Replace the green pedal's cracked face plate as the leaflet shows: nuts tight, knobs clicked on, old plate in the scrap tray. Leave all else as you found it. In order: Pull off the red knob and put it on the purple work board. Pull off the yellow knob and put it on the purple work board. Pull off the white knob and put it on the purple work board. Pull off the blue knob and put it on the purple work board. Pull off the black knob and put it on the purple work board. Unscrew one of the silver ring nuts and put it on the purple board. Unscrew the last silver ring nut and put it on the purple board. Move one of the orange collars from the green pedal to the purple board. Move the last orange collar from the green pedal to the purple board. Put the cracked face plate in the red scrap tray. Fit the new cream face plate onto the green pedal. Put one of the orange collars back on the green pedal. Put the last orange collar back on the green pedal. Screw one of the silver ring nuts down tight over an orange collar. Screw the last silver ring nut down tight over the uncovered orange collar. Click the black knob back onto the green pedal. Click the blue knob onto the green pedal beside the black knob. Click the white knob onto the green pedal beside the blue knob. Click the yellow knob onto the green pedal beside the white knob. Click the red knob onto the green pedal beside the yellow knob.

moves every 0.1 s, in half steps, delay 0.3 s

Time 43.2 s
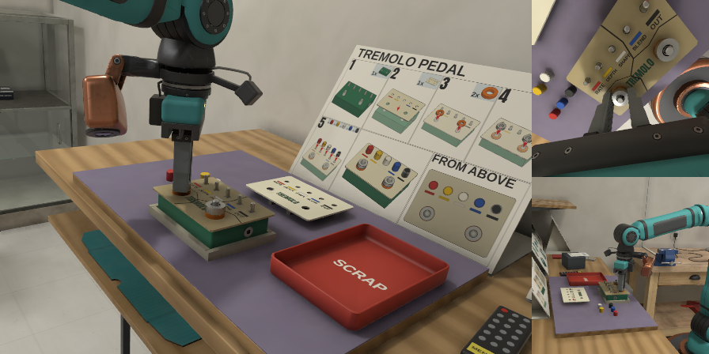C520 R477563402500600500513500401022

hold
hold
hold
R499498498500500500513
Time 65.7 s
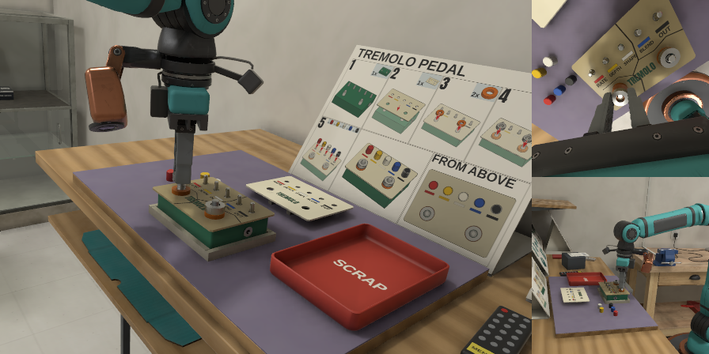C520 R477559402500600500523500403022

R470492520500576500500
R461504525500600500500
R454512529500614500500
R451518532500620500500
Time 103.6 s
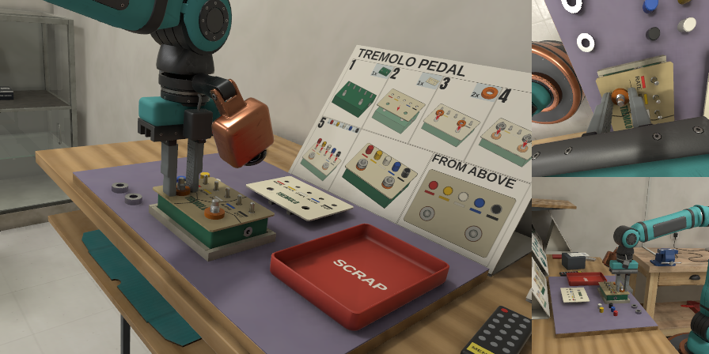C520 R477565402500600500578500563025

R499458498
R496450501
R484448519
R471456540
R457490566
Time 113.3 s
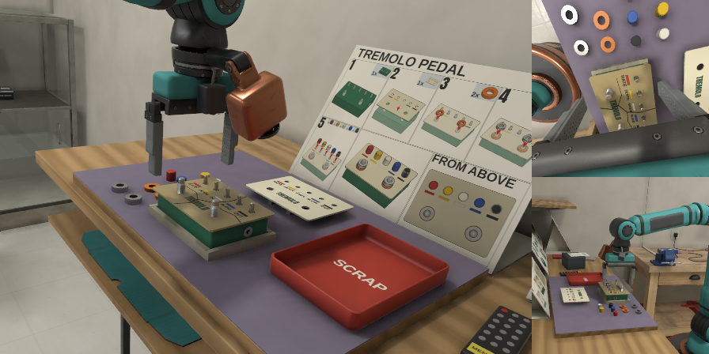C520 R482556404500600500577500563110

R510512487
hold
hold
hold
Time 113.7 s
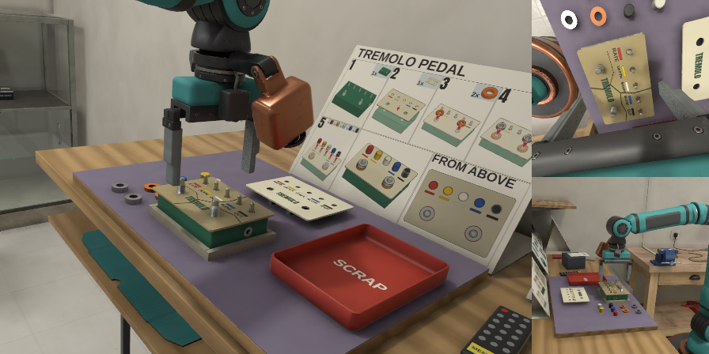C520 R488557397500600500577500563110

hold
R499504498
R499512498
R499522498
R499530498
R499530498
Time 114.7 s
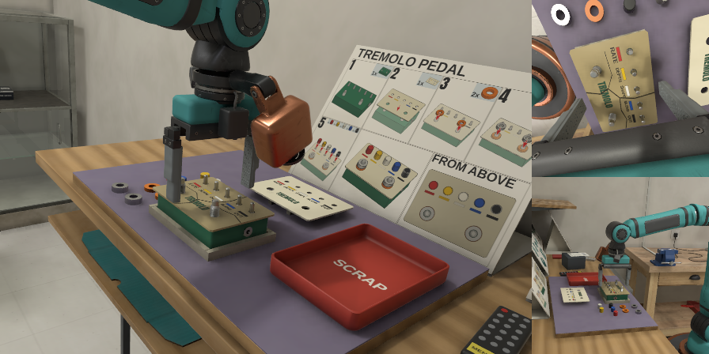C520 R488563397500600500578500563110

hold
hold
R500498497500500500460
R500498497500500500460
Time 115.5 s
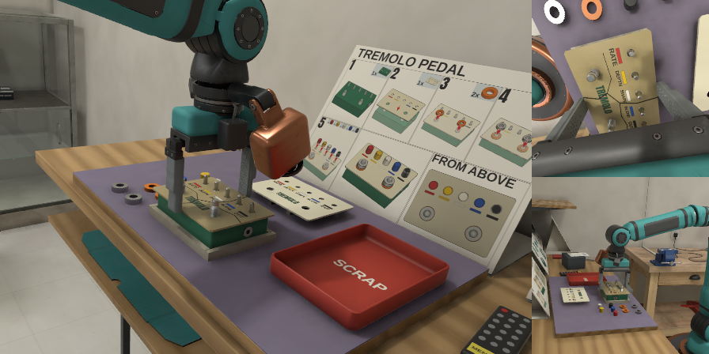C520 R488566397500600500578500563103

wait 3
R499492498
R499486498
R499474498
R499466498
R499456498
R502452496500496500500
R521452487500482500500
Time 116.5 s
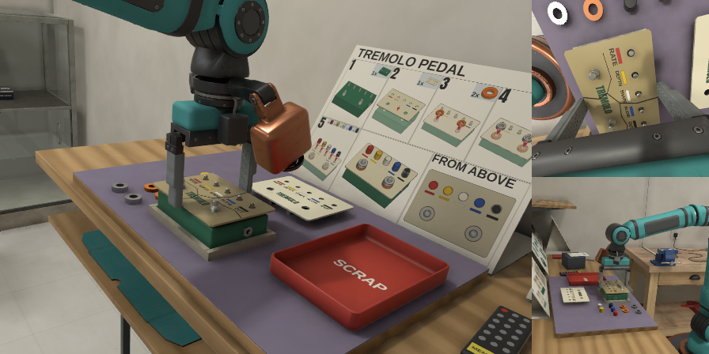C520 R488563397500600500578500563103

R546456474500464500500
R577472457500438500500
R601486445500416500500
R617502436500402500500
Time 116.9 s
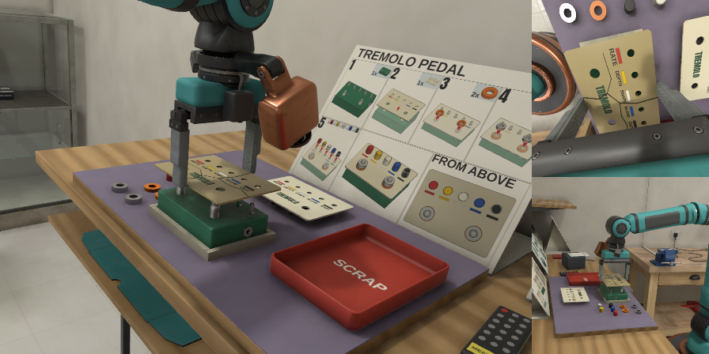C520 R490556396500600500574500568103

R624512433500398500500
R626522431502398499500
R624528433500398497500
R611534439500396497500
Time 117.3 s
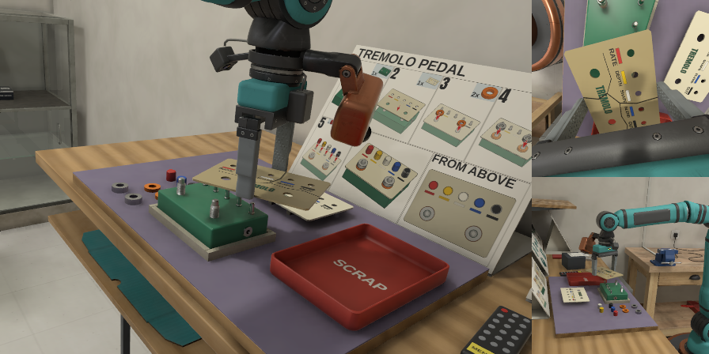C520 R508554387499600500532500595103

R593536449500398497500
R568540462499414498500
R546538474500434500500
R524530485500460500500
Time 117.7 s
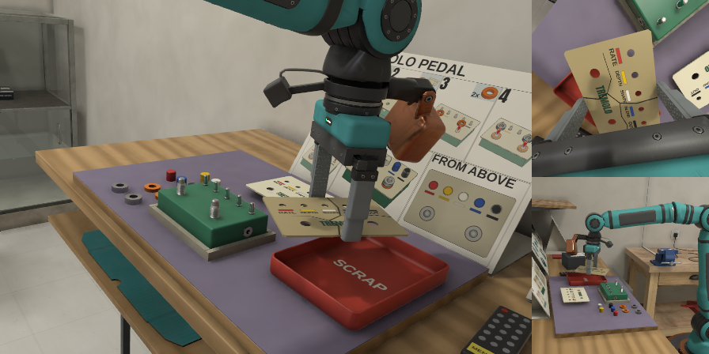C520 R528559376500600500471500596103

R509520492
hold
hold
hold
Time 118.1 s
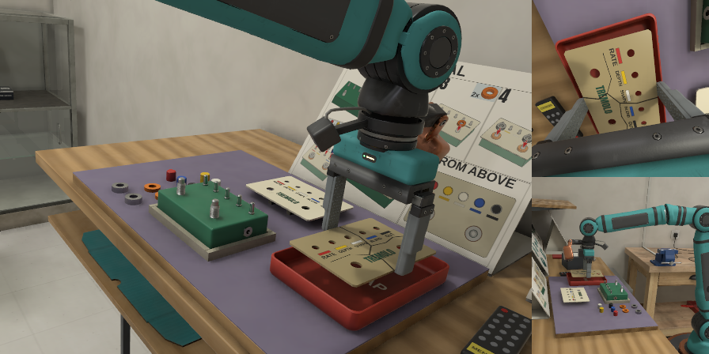C520 R536565372500600500438500578103

hold
hold
R498498501
hold
R497498503
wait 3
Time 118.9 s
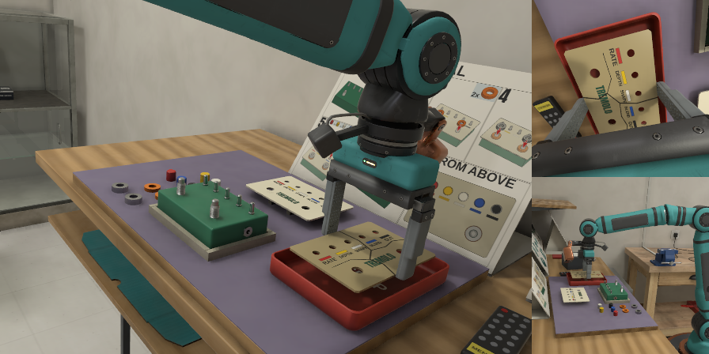C520 R536566372500600500437500578103

R499504498
R497510497
R499520498
R499524498
R499526498
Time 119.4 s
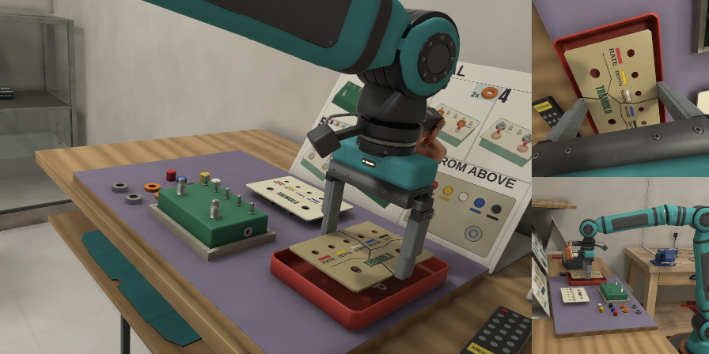C520 R536567372500600500437500578103

R499522498
R499516498
R497510500
R497506500
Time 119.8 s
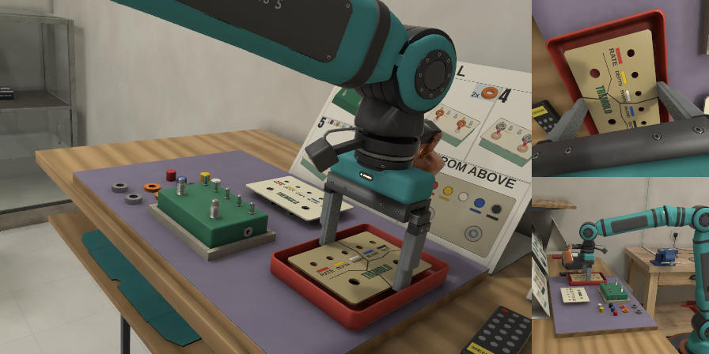C520 R536571372500600500437500578103

hold
hold
hold
R499498498500498500510
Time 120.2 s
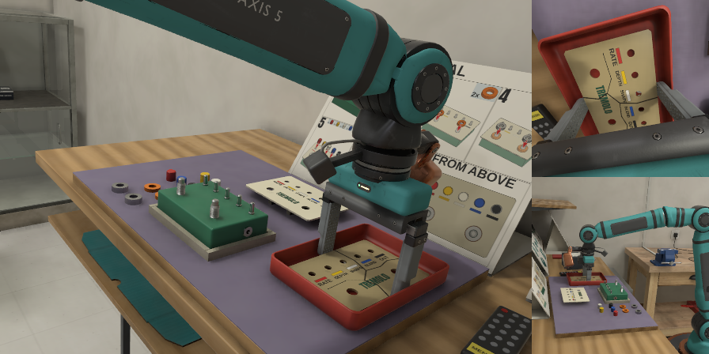C520 R536574372500600500437500578103

R499498498500498500503
hold
hold
hold
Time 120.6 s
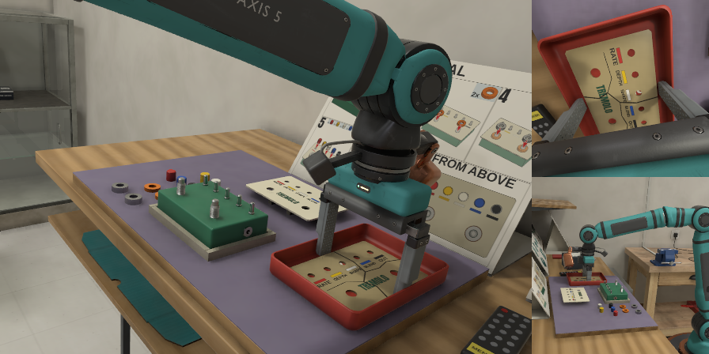C520 R536574372500600500437500577109

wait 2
R498484501
R498470501
R499456498
R497452503500504500500
R491450521500518500500
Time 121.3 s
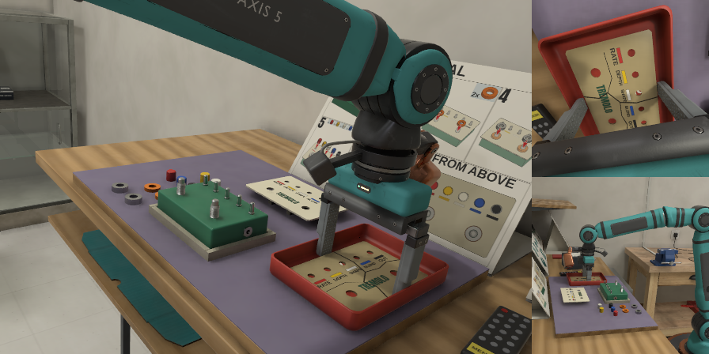C520 R536573372500600500436500577106

R485450547500538500500
R476460576500564500500
R468470604500584500500
R462482625500598500500
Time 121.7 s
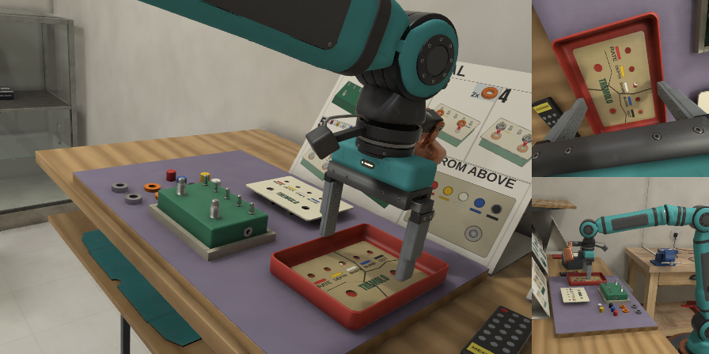C520 R536566373500600500439500579106

R459488636500602500503
R459498639502604499500
R459506636502604499500
R463514622502604499500
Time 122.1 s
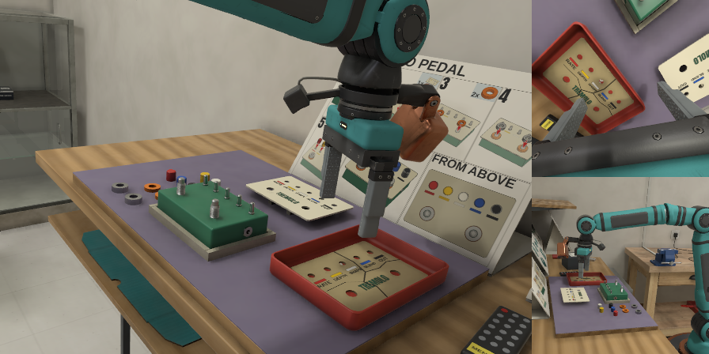C520 R531560389500600500480500598106

R465518604500600500500
R476526576500586500500
R482530553501566502500
R489528528501540502500
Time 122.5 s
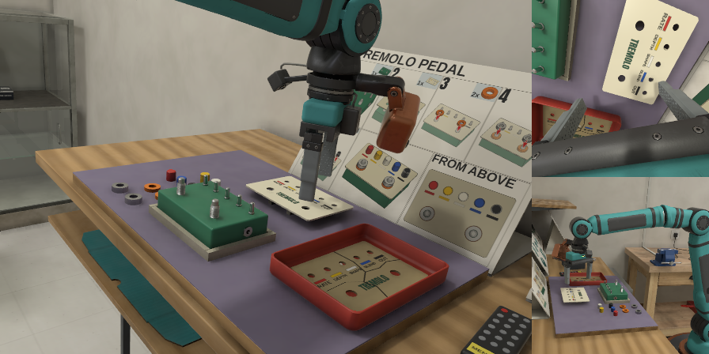C520 R525561413500600500541500591109

R495518510
hold
hold
hold
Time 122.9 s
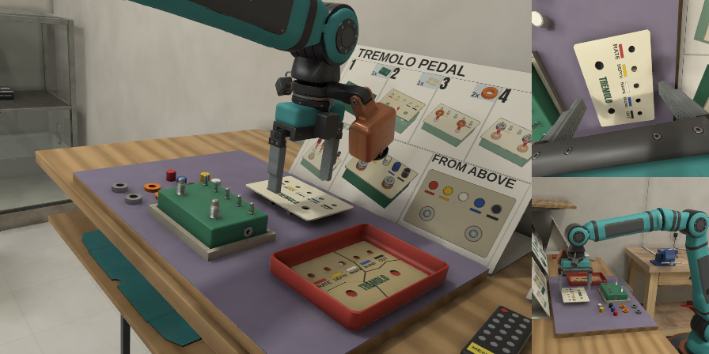C520 R521566424500600500576500565109

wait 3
R500498497
hold
hold
R499502496
R499508496502502499500
R497514497
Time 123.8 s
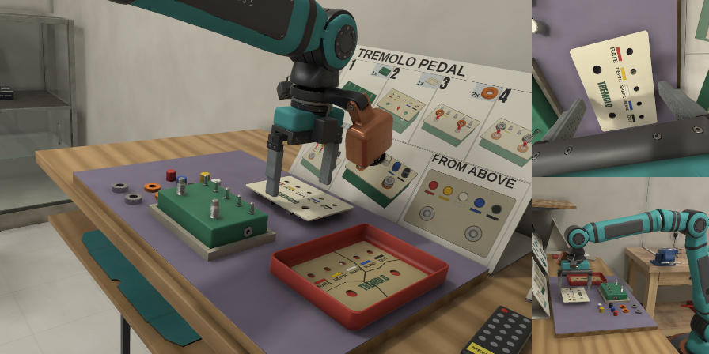C520 R521568424500600500577500564109

R499518498
R499514498500500500500
R499510498
R499504498
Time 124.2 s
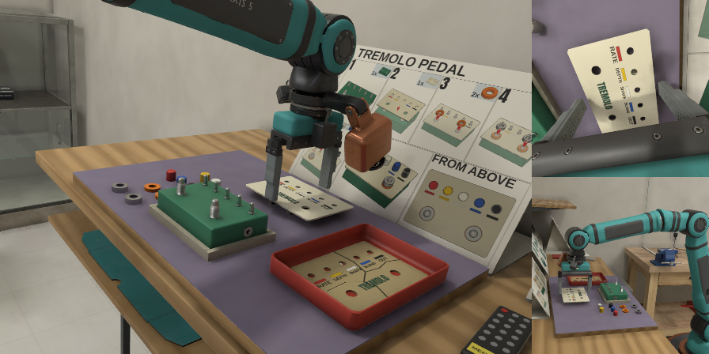C520 R521570424500600500578500563109

hold
hold
R500498497500500500460
R500498497500500500460
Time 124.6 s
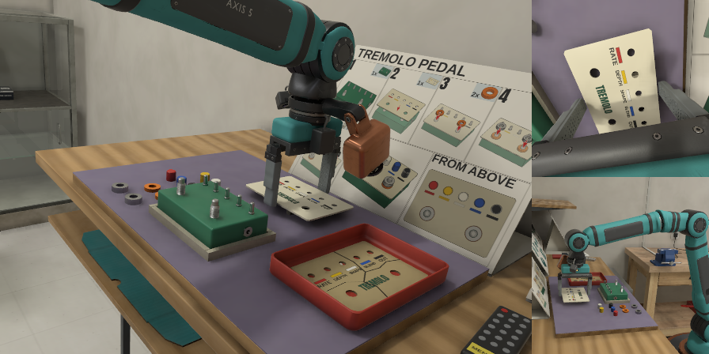C520 R521572424500600500578500563109

R500498497500500500460
R499498498500500500490
R499498498500500500490
R499498498500500500490
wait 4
R499486498
R497474497
R487460488
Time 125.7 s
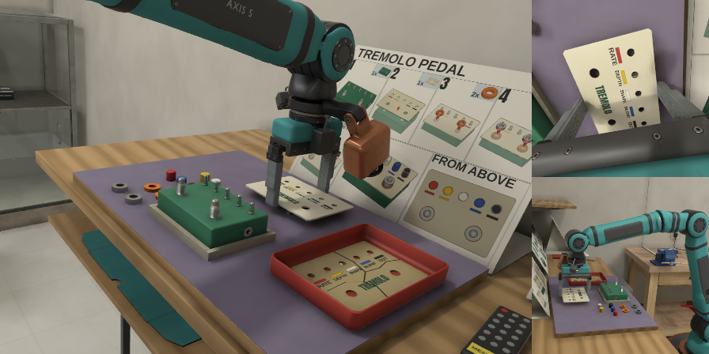C520 R521572424500600500578500563103

R475452477
R455448460
R439450447
R425456438
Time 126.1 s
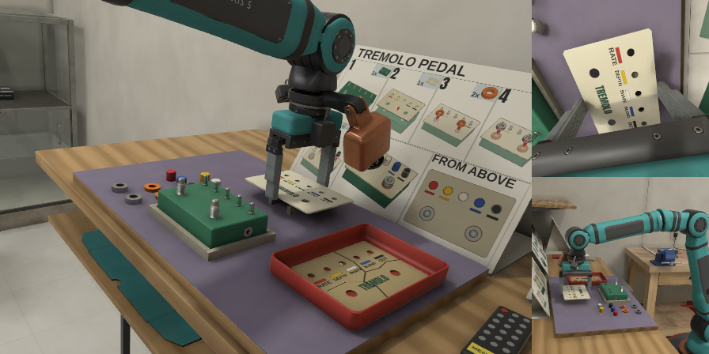C520 R520568423500600500578500563103

R418460433
R416466430
R416470430
R421478433
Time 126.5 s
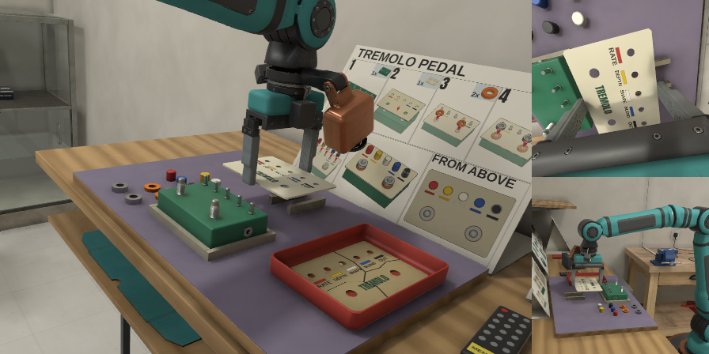C520 R510560415500600500578500563103

R427486439
R441500450
R457510463
R475514477
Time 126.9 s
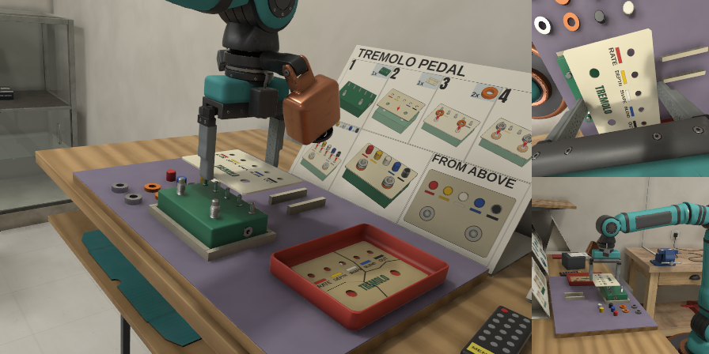C520 R496556403500600500578500563103

R488514489
hold
hold
hold
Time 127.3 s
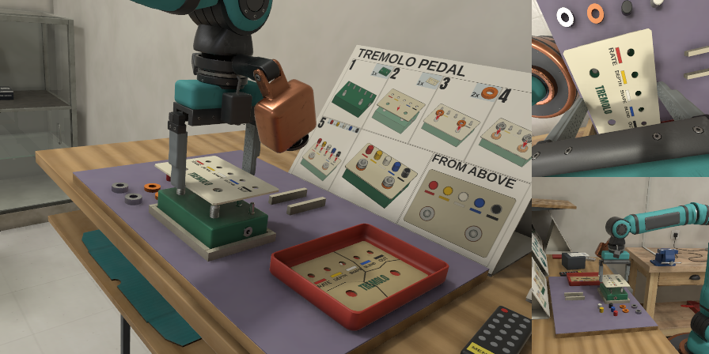C520 R489558397500600500578500563103

hold
R499504498
R499512498
R499522498
R499528498
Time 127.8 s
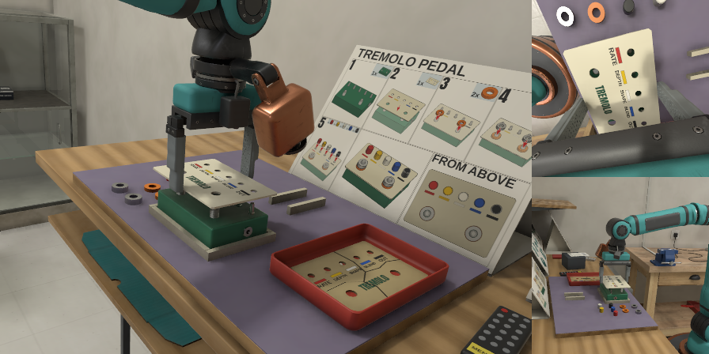C520 R488558397500600500578500563103

R499528498
R497526497
R499518498
R499512498
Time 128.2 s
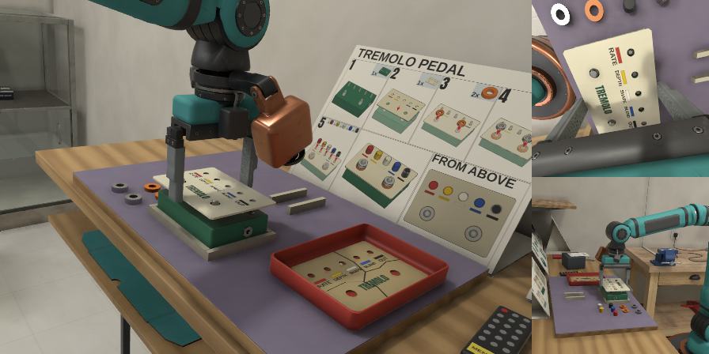C520 R488563397500600500578500563103

hold
hold
hold
R500500497500500500510
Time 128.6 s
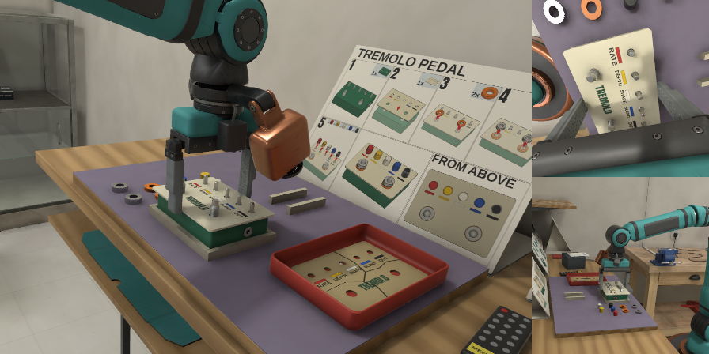C520 R488566397500600500578500563103

hold
hold
R499498498
R499492498
R499480498
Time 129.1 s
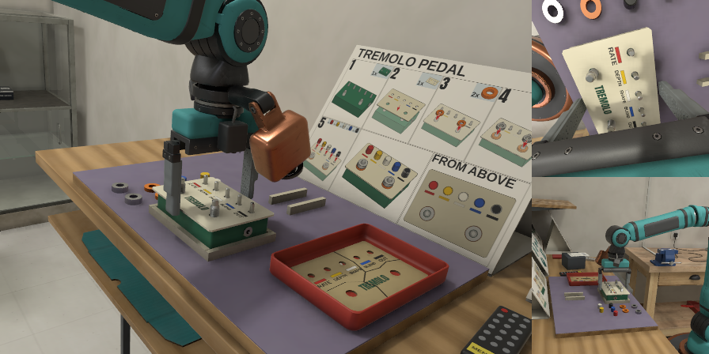C520 R488566397500600500578500563110

R499468498
R499456498
R491454505
R477458520
R460472537
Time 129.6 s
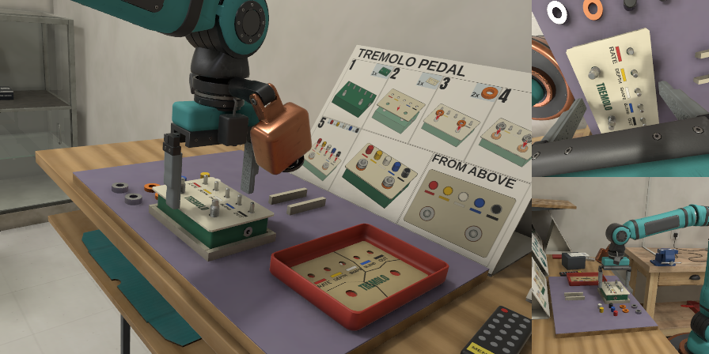C520 R488563397500600500578500563110

R445490555
R434510565500500500463
R430526569
R434538565500498500460
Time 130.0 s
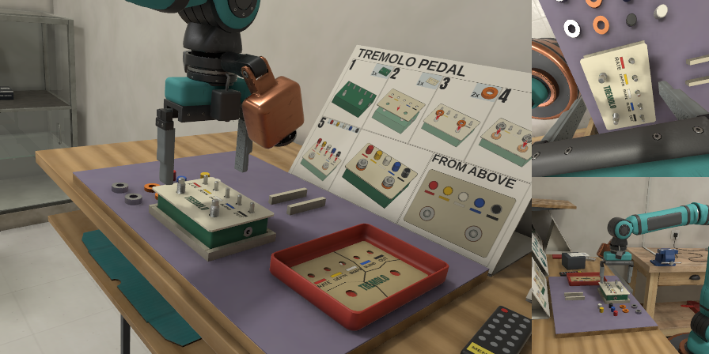C520 R484557401500600500578500563110

R442546555501498502460
R457548542501500502470
R471546528
R483538514
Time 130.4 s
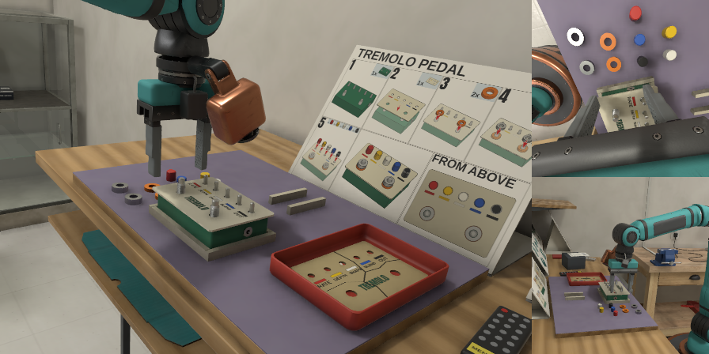C520 R473562413501600499577500563056

R493528504
R497514500
hold
hold
